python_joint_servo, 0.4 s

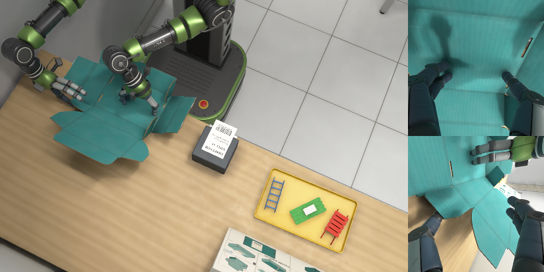R joints 10 17 74 23 -90 -101, 576 -144 81, 5 89 -46, -7 46 89, 112, tips 0 -65 146, 12 64 147, -12 64 147. L joints -34 11 82 -38 -107 -60, 484 34 19, 14 -2 -99, 1 100 -2, 93, tips 0 57 145, 12 -55 145, -12 -51 147. Torso joints 723. Base. Camera 954 470 1489, -30 -12 -95, -43 90 2
right.servo_j([0.183, 0.298, 1.287, 0.406, -1.575, -1.760])
right.gripper.move(0.112)
right.move_thumb(0.000, -0.065, 0.146)
right.move_index(0.012, 0.064, 0.147)
right.move_middle(-0.012, 0.064, 0.147)
left.servo_j([-0.597, 0.186, 1.428, -0.657, -1.866, -1.052])
left.gripper.move(0.093)
left.move_thumb(0.000, 0.057, 0.145)
left.move_index(0.012, -0.055, 0.145)
left.move_middle(-0.012, -0.051, 0.147)
torso.move(0.723)
base.move(0.000, 0.000, 0.000)

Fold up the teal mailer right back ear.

right.servo_j([0.195, 0.200, 1.414, 0.617, -1.660, -1.733])
left.servo_j([-0.593, 0.184, 1.399, -0.648, -1.836, -1.032])
left.gripper.move(0.092)
left.move_thumb(0.000, 0.054, 0.146)
left.move_index(0.012, -0.054, 0.147)
left.move_middle(-0.012, -0.053, 0.147)
torso.move(0.722)
